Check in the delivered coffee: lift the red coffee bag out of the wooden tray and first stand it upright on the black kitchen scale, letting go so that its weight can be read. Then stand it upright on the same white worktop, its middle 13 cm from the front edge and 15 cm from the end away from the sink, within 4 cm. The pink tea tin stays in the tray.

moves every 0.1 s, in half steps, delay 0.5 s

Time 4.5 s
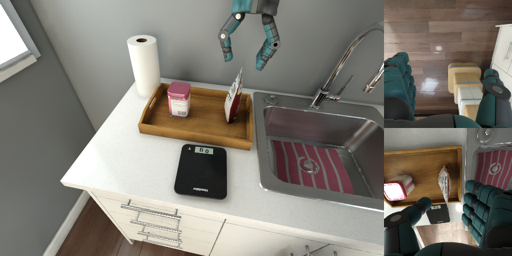C546 R545567390502599490596495473066t500452680i543544684m514544684r486544684l457544684e601507335 L416597158500600500519500598157t500597680i543407683m514407683r486407683l457407683e490559132

R504514494t500509499i500496500m500496500r500496500l500496500
R504500492502500500500t500495502i500501501m500501501r500501501l500501501
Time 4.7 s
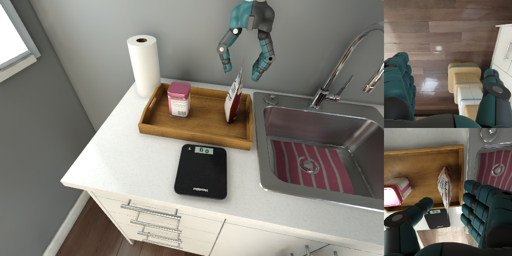C546 R546577390502599490596495473062t500456680i543543683m514543683r486543683l457543683e602512335 L416597158500600500519500598157t500597680i543407683m514407683r486407683l457407683e490559132

R506494494t500496501
Rt500495501i500501500m500501500r500501500l500501500
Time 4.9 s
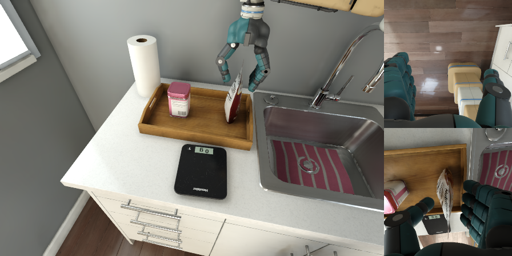C546 R545585390502599490596495473058t500457680i543541683m514541683r486541683l457541683e602517335 L416597158500600500519500598157t500597680i543407683m514407683r486407683l457407683e490559132

Rt500503501i500496500m500496500r500496500l500496500
Rt500510501i500490500m500490500r500490500l500490500
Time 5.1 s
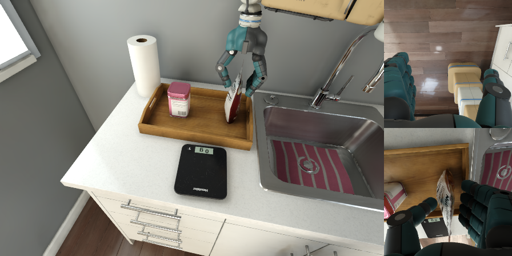C546 R545588390502600490596495473050t500462679i543538683m514538683r486538683l457538683e602518335 L416597158500600500519500598157t500597680i543407683m514407683r486407683l457407683e490559132

Rt500512500i500488500m500488500r500488500l500488500
Rt500512500i500488500m500488500r500488500l500488500
